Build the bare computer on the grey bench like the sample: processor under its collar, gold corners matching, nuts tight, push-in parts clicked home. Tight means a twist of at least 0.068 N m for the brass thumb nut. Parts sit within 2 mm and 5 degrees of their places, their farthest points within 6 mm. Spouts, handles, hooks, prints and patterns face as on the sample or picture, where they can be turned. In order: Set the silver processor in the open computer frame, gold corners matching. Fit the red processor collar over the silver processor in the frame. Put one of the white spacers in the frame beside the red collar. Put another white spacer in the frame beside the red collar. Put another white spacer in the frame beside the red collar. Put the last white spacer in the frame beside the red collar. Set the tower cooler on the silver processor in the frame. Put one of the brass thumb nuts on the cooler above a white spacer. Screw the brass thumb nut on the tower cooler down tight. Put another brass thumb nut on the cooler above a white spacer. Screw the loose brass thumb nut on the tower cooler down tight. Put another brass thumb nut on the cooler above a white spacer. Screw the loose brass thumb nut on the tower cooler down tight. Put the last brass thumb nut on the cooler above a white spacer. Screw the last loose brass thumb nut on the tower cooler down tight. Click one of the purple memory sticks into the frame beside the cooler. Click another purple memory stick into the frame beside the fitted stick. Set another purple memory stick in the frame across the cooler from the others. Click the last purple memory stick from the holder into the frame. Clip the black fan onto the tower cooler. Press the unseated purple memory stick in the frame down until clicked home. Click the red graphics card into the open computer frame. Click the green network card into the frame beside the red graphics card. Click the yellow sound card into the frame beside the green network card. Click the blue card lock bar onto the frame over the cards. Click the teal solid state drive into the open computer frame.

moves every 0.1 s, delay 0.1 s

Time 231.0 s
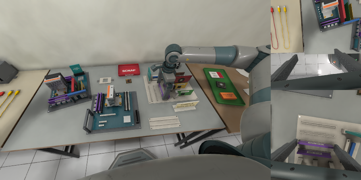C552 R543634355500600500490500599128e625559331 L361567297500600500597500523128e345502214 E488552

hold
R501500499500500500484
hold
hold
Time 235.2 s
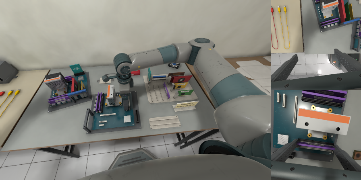C552 R485634336497600500490499599123e570563353 L361567298500600500597500523128e346502215 E488552

R502497500
hold
hold
hold
hold
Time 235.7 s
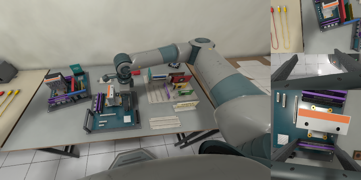C552 R485633336497600500490500599123e571563353 L361567297500600500597500523128e346502214 E488552

R502501500500500496500
R502505500501500494500
R502506500501500493500
R502505500
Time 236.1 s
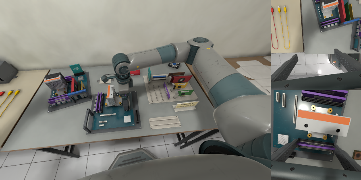C552 R485634336501600500490500599123e567562354 L361567297500600500597500523128e346502214 E488552

R502503500
R502501500
R502500500
hold
